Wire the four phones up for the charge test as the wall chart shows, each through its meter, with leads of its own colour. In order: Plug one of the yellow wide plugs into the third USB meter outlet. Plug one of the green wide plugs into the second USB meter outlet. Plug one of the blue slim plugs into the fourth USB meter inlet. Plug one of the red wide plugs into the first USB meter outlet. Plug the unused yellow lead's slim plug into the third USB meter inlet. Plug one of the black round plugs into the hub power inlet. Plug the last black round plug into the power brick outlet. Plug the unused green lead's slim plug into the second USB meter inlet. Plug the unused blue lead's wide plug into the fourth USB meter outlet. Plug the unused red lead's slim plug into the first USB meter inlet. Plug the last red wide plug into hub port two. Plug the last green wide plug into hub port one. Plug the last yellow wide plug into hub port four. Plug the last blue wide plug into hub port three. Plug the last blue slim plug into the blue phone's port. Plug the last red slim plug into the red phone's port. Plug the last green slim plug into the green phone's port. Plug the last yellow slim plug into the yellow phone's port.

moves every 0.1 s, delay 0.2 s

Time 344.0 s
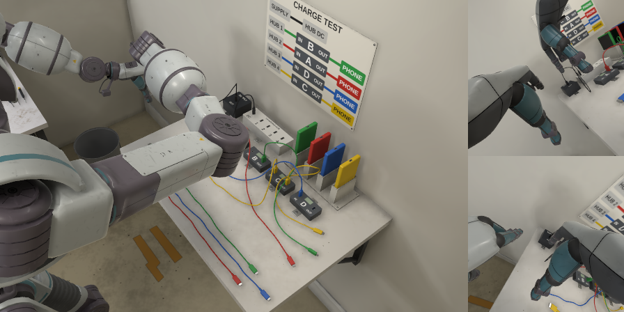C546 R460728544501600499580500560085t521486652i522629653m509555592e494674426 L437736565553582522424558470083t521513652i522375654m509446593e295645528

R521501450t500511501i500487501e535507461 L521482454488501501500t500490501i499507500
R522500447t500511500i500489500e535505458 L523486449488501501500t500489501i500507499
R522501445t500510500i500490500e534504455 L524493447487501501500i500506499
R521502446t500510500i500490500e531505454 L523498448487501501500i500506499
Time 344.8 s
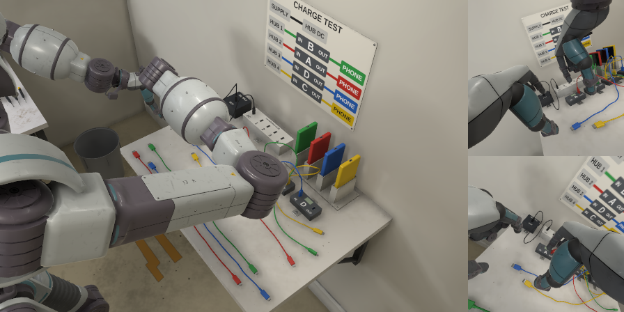C546 R473729510501600500580499559050t522508653i522603653m509555592e515679398 L452730532552585498423546456058t521498654i521392655m509446593e300648530

R521502445t502506487i502492493e521499447 L524501447487501501500t500491500i501511500
R521501446t501507491i501491497e519497445 L524500447487501501500t500491500i501511500
R521502446t500508496i501490500e517495444 L523500448488501501500t500491500i501511500
R521501446t500510498i501495500e514494442 L523500447488501501500t500491499i501511500
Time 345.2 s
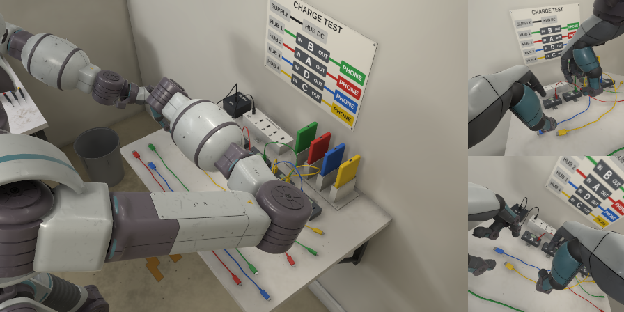C546 R482729488501600501581498559031t524521638i525591636m509555592e525678376 L462730509552584482422537449040t521486654i521405655m509446593e309656533

R522501446t500508499i500495500e512493440 L524501447487501501500t500490500i500506500
R522501446t500506500i500496500e509491439 L524501446487501500500t500489500i500504500
R521502446t500506500e506488438 L524501447488500500500t500490500
R521501447t500499499i500497499e503486437 L523501448488500501500t500498499i501505499
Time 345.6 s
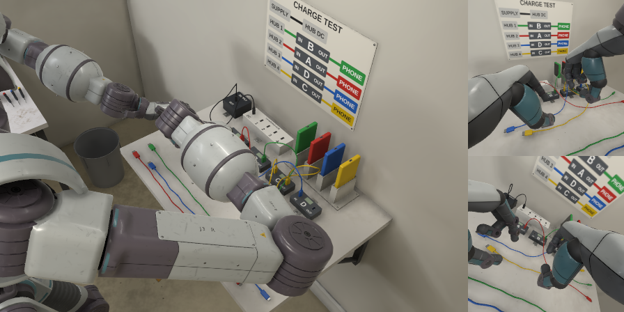C546 R490729466501600500581499559016t524532633i526582635m509555592e531676353 L472730487550580466421526444022t521475653i523418655m509446593e321666535

R521501447t500497500i500499500e500485435 L524500447487501501500t500499500i500501500
R521502446t501500500e496484434 L523502447487501501500t500498500
R521502446t500503500e493481434 L524501447488501500500t500495499i500503499m500500499
R521501447500501501500e489478434 L524501447488500500500t500497500i500499500m500500501
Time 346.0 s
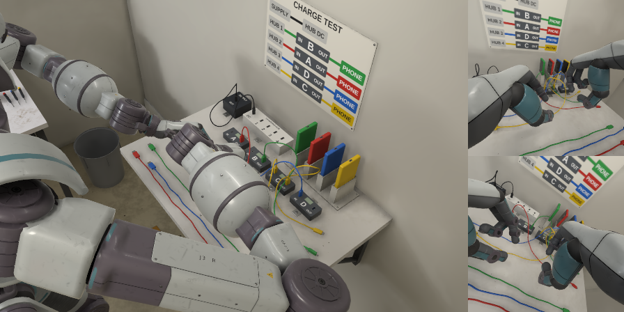C546 R499730444501600500581499559012t524534633i526578635m509555592e532671327 L481731464549573452421515441014t521468653i523421655m509446593e336679534

R520504447t500504498i501496498m500500499e484478434 L523502447487500500500t500499500
R520509448t500501500i500501500m499500501e480479437 L523501448487500500500m500500501
R519520453t500501500i500501500e479484445 L521500452489501500500
R516532458t500500501m500500501e479490456 L518501459491500501500
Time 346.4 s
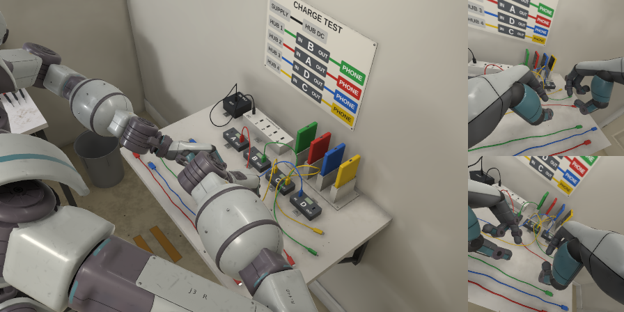C546 R508731419501600500581499558007t524538632i527576634m509555592e526661293 L492731439548562438420502440011t521464653i523420655m509446593e356697526

R514541465e481496466 L511500476494500500500
R512545469e484499475
R509543473
R508535478 L499500501500500500500
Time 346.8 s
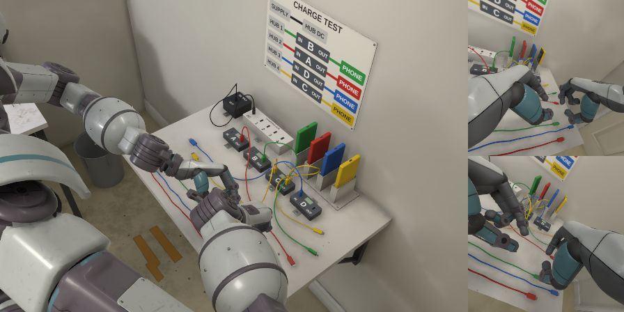C546 R514742404501600500581500559008t524538633i526578635m509555593e520658280 L499731425548555431420495441011t521464653i523420655m509446593e364704521

R505521487
R502509495
hold
hold
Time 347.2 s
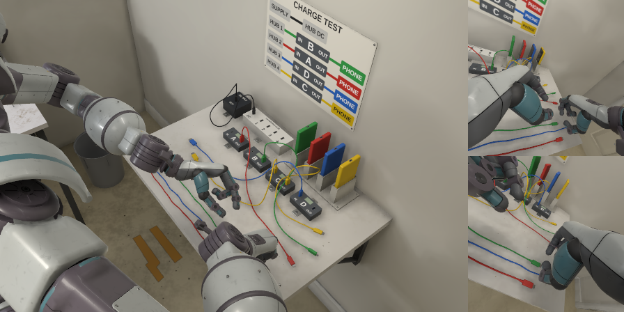C546 R518757395500600500581500559008t524538633i526578635m509555593e516659274 L499731425548555431420495441011t521464653i523420655m509446593e364704521

hold
hold
R500511501 L503507496
R500522501500499500500 L505515492
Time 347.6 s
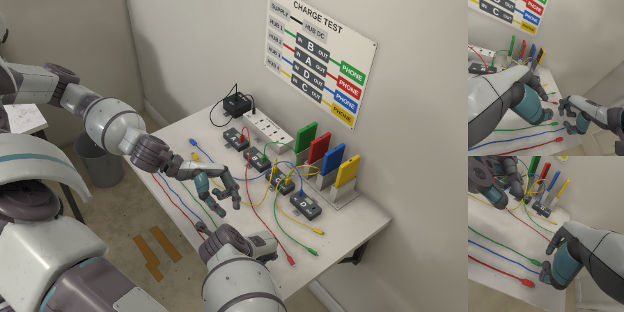C546 R518757395500600500581500558008t524538633i526578635m509555593e516659274 L499731425548555431420495441011t521464653i523420655m509446593e364704521

R500526501 L506519489500499501500
R501521501 L506516490
R501516500 L504510494501499500500
R500512500
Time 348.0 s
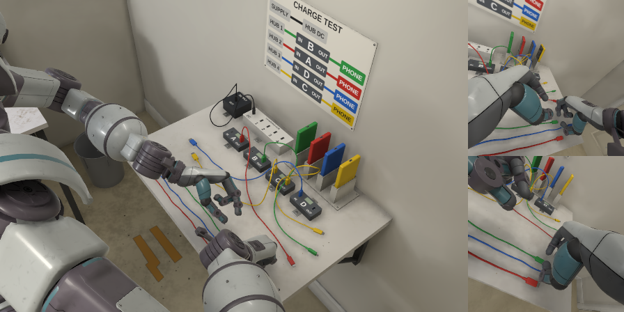C546 R518764396500600499581500559008t524538633i526578635m509555593e516662276 L500736423548555431420495440011t521464653i523420655m509446593e365708518

L500500500
R499502500
hold
hold
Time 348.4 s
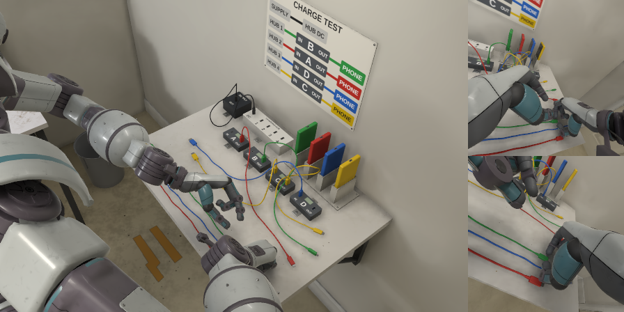C546 R518769396500600500581500559008t524538633i526578635m509555593e516665277 L501738421548555432420495440011t521464653i523420655m509446593e366710516

hold
Rt500504500i500497500
Rt500505500i500496501
Rt500505500i501496500
Rt500503500i501495500
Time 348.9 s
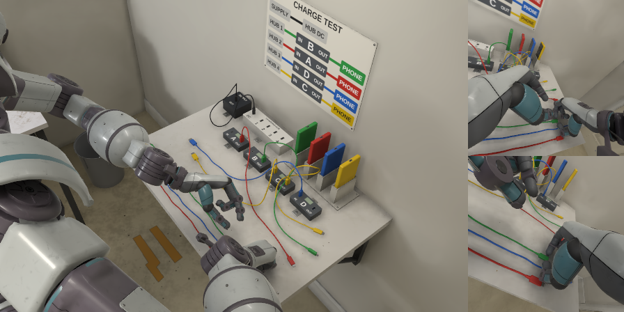C546 R518769396500600500581500559004t524541633i526575635m509555593e516665277 L501738421548555432420495440011t521464653i523420655m509446593e366710515

Rt500503500i501495500
Rt500503500i500495500
Rt500500499i500499499
Rt500502498i500497498m500500498
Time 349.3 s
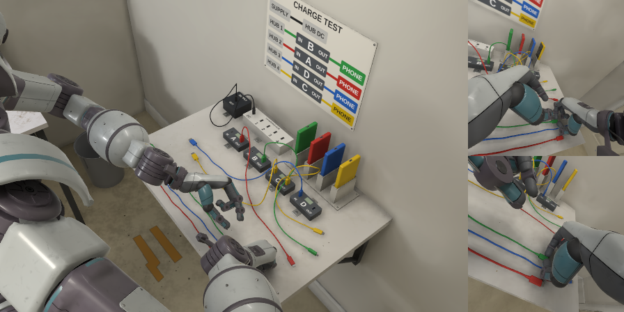C546 R518769396500600500581500559000t524544634i527571636m509555593e516665277 L501738421548555432420495440011t521464653i523420655m509446593e366710515

R500498500m500499496
R500493500t501504498i501496498
R500489501503500502500t501505498m500500496
R499488501508500506500t501506498i501495498m500500496e496485488
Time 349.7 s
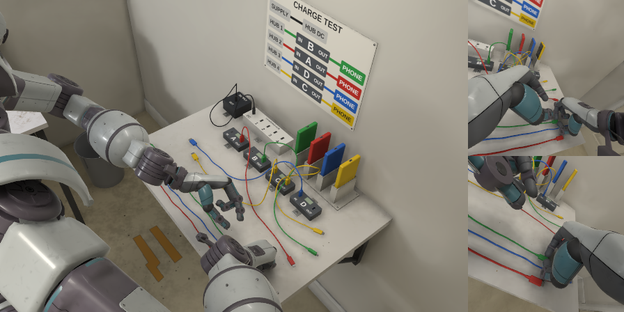C546 R518768396500600500581500559000t524543633i527571635m509554590e516665277 L501739421548555432420495440011t521464653i523420655m509446593e366710515

R499488500511500509500m500500496 L504507494
R500488500513500509500 L511521483
R500489501514500510500t501507497i501493497m500500497 L515530476e514524476
R500489500514500510500 L515530476500499500500e514523475
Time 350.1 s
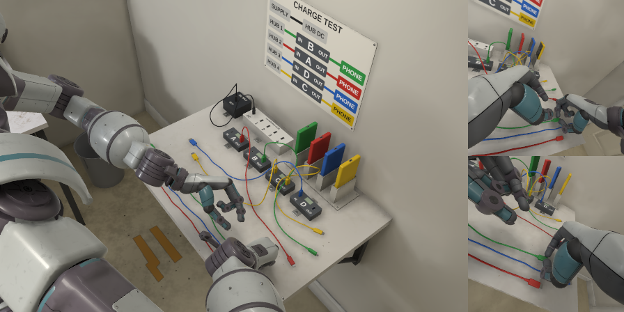C546 R517763397491599513581500559000t524544633i527571636m509554585e513658271 L503742419548555432420495440011t521464653i523420655m509446593e367713512

R500490500511500508500t501509496i501492496m500501497 L511521484e510515481
R499495500506500505500 L505510492
Ri502491495m500501497
hold
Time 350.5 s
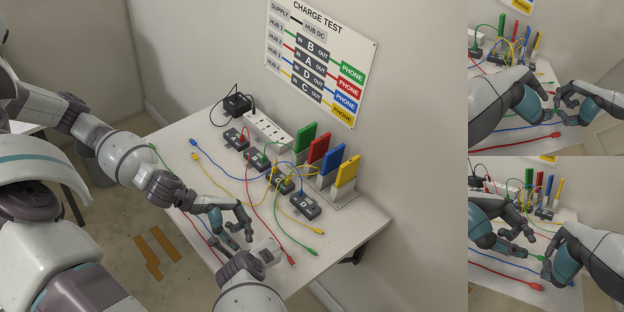C546 R516759397481594527581500559000t524544634i527571636m509555582e510654265 L508751411548555432421495439011t521464653i523420655m509446593e372720505

hold
R501500500 L501500500
hold
hold
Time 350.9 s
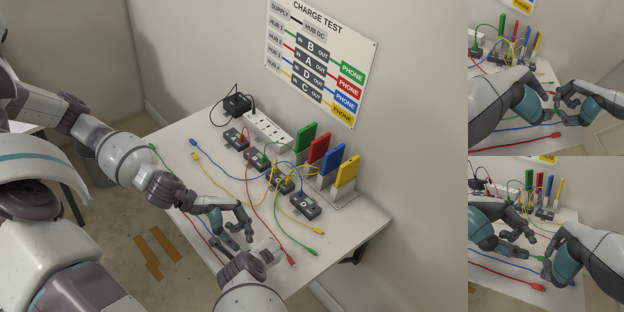C546 R516759398480594527581500559000t523544634i527570636m509555580e510654265 L508751411549555432421495439011t521464653i523420655m509446593e372720505

hold
L500509494496496497500
L502517488493492494500
L502520484493493495500
L506512486497496496500e494520473
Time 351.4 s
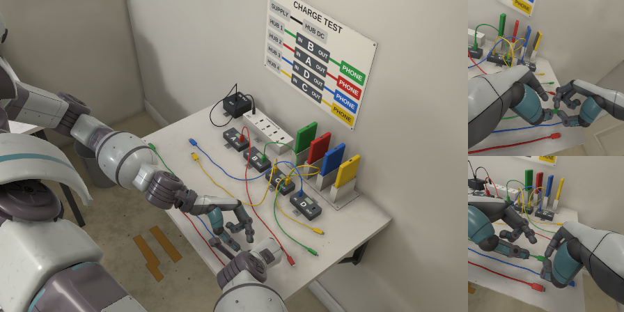C546 R516759398480594527581500559000t523544634i527570636m509555580e510654266 L508753410552552432423495437011t521464653i523420655m509446593e368726498

L507509490499498498500
L506508493
L503504496
Lm500500499
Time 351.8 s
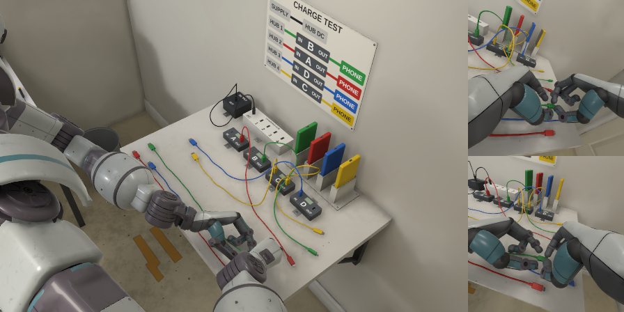C546 R516759397480594527581500559000t523544634i527570636m509555580e510654265 L510757405557547433426496433011t521464653i523420655m509446593e366731491

hold
hold
hold
hold
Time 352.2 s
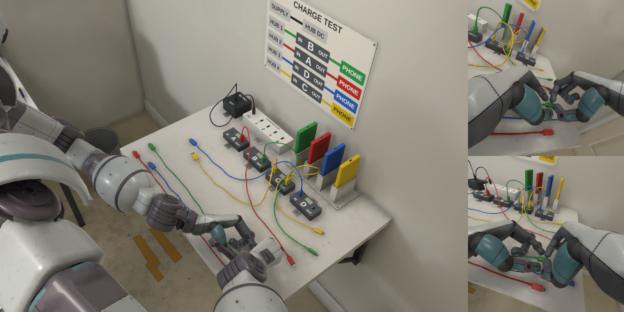C546 R516759398480594527581500559000t523544634i527570636m509555580e510654265 L511758404558547433426495433011t521464653i523420655m509446593e367732489

hold
Lt500497500i500503500
Lt500496500i500505500
Lt500496500
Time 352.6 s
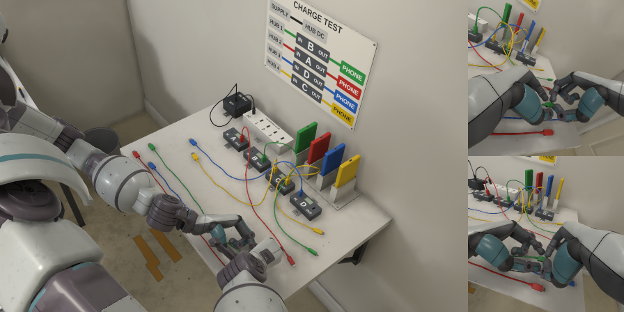C546 R516759398480594527581500559000t523544634i527570636m509555580e510654265 L511758404558547433426495433011t521464653i523420655m509446593e367732489

Rt503510496m500501499 Lt500496500i501505500
Lt500496500i501505500
Lt500496500i501505500
Lt500496500i500501500
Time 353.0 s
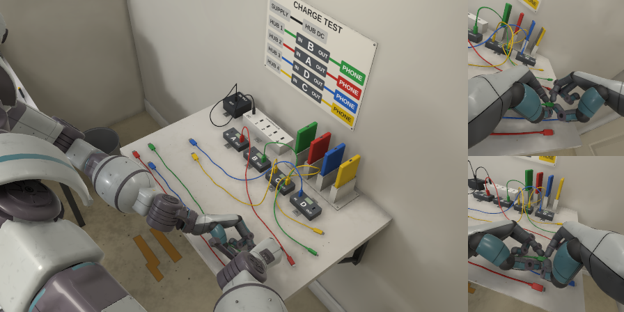C546 R516759398480594527581500559000t524544634i528570636m509556579e510654265 L511758404558547433426495433002t522459653i524426655m509446593e367732489

Lt500497499i500505498
Lt501490497i502512496m500500497
Lt501485495i503518494m500501496
Lt501484495i503518494m500500496
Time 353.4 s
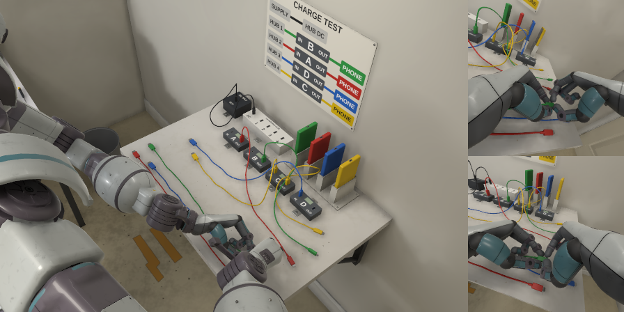C546 R516759398480594527581500559000t524544634i528570636m509556579e510654265 L511759404558547433426496433000t522456653i524428655m509446592e367732489

Lm500500496
Lm500500496
Lm500500496
Lm500500496
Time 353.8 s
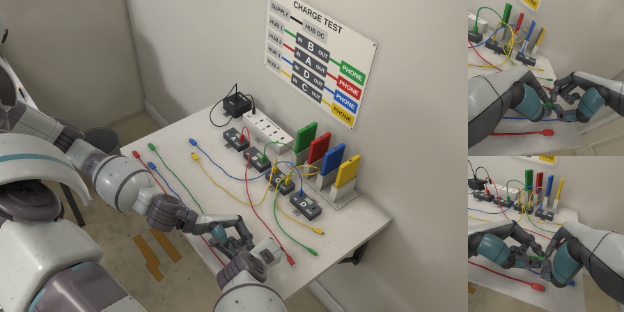C546 R516759397480594527581500559000t524543634i528570636m509556579e510654265 L511759404558547433426496433000t521456653i524429655m509446587e367732489

hold
Lt506485495m500500498
Lt507485495
Lt508485495m500500499
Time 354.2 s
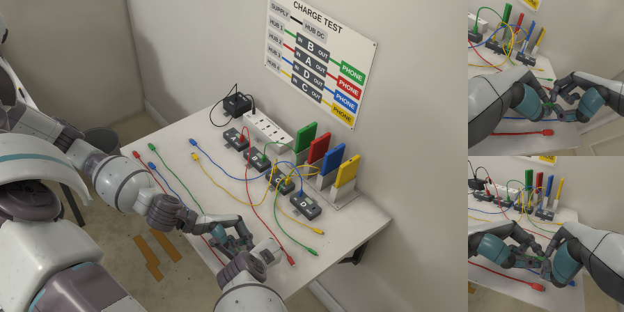C546 R516759397480594527581500559000t524543634i528570636m509556579e510654265 L511758404558547433426496433000t522456653i524429655m509446582e367732489

hold
Lt505485495
Lt503485495
hold
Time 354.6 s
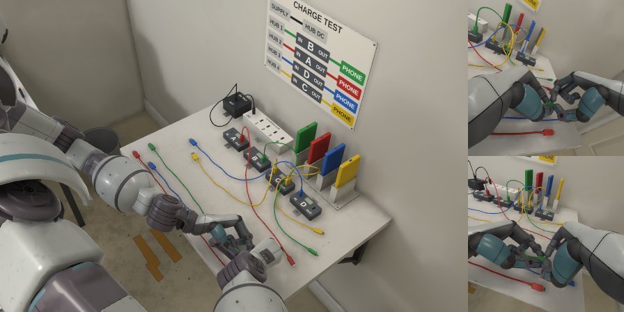C546 R516759397480594527581500559000t524544634i527570636m509556579e510654265 L511759404558547433426496433000t525456653i524429655m509446582e367732489

hold
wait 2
Rt501505498i500495498
Rt500499500i500499500
Ri500501500
